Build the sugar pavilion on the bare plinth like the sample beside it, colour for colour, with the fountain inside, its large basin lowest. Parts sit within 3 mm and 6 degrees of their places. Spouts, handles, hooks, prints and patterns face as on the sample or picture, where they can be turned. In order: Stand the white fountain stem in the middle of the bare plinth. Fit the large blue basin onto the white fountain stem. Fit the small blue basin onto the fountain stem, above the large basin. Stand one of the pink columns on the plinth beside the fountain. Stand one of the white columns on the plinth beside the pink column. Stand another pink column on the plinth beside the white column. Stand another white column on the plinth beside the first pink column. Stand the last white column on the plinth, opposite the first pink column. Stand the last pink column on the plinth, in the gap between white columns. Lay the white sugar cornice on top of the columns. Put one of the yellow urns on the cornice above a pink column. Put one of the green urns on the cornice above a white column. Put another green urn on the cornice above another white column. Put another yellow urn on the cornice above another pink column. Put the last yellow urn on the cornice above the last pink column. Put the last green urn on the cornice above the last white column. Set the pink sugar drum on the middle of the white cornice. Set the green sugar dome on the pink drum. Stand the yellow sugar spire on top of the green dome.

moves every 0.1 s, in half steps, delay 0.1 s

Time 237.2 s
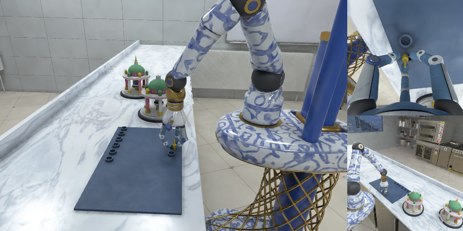C524 R504618445501600499430501572025t500480646i518511646m482510647e547491419

Rm504498500
Rt500505500i496497500m505497500
Rt500505500i495497500m505497500
Rt500505500i495497500m505497500
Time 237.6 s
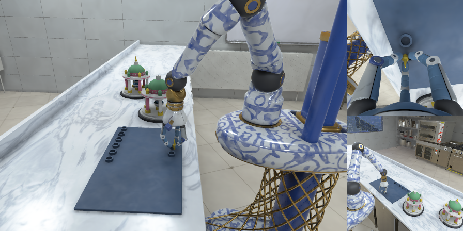C524 R504618445501600499430501572014t500486647i514508647m487507647e547491419

Rt500503500i495497500m503499500
Rt500502499i496498498m504498498
Rt500504498i494496496m507496496
Ri495497496m506496496
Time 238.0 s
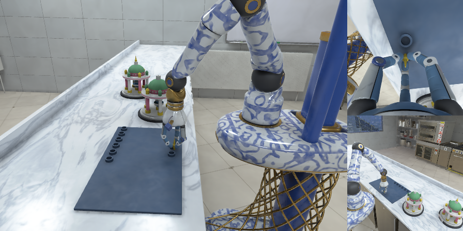C524 R504618445501600499430501572011t500487647i512507647m488507647e548491419

Rt500503498i496498497m505497497
hold
Rm505498498
R500498500
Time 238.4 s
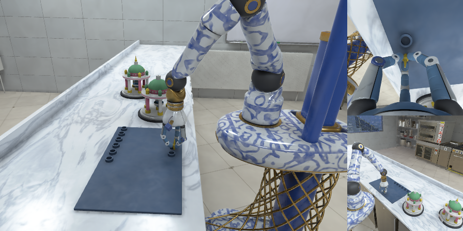C524 R504618445501600499430501572011t500487646i512507646m488506647e547491419

R500486500
R500470502
R499444510e538476505
R495424524m505497497
